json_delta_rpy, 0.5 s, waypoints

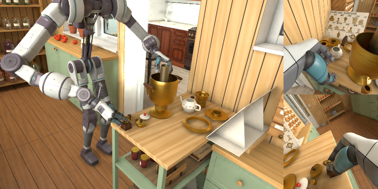R 632 -251 65, 37 74 -56, 86 -50 -10, 0, tips 21 46 153, 25 65 155, 8 55 92. L 546 199 204, 27 -42 -87, -84 -54 0, 38, tips 21 -29 153, 34 -87 154, 9 -87 154. Base. Camera 1365 -955 708, -59 68 -43, 74 67 5

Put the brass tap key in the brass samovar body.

{"right": {"position": {"x": 0.0, "y": 0.0, "z": 10.3}, "thumb": {"thumb_x": 1.9, "thumb_y": 13.6, "thumb_z": -4.5}, "index": {"index_x": 1.8, "index_y": -13.8, "index_z": -4.8}, "middle": {"middle_x": 0.0, "middle_y": -0.8, "middle_z": -7.0}}, "left": {"position": {"x": 0.2, "y": 0.1, "z": -0.3}, "thumb": {"thumb_x": -0.1, "thumb_y": -0.1, "thumb_z": 0.0}, "index": {"index_x": 0.0, "index_y": -0.3, "index_z": 0.5}, "middle": {"middle_x": 0.0, "middle_y": 0.1, "middle_z": 0.0}}, "base": {"forward": 0.1, "left": -0.1, "turn_left": 0.0}}
